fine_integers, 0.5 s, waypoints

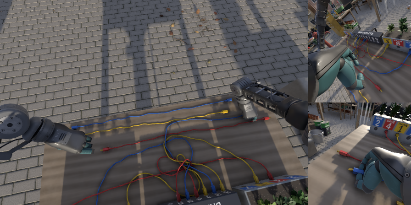R 383 -581 -3, 3 -39 -92, -100 -6 0, 3, tips 17 33 107, 20 58 107, 6 44 64, -10 42 57. L 324 221 252, -2 0 -100, 43 90 -1, 14, tips 17 -26 106, 17 -68 108, 6 -43 74, -10 -40 66. Base. Camera 217 -11 793, 39 -8 -92, -19 -98 0
38284,-58141,-269,20658,-19510,4211,294,1719,3313,10662,1952,5825,10747,645,4388,6431,-986,4152,5657,32393,22110,25154,-6854,-30471,58,1407,1668,-2649,10626,1712,-6796,10794,577,-4316,7400,-987,-4012,6574,0,0,0

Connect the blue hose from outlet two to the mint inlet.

34856,-57730,5615,18110,-21570,3734,0,1918,4213,10162,1953,5024,10346,644,4488,6302,-989,4336,5595,32392,22109,25157,-6855,-30472,58,1406,1667,-2656,10624,1756,-6853,10822,571,-4326,7420,-988,-4011,6584,12,0,3
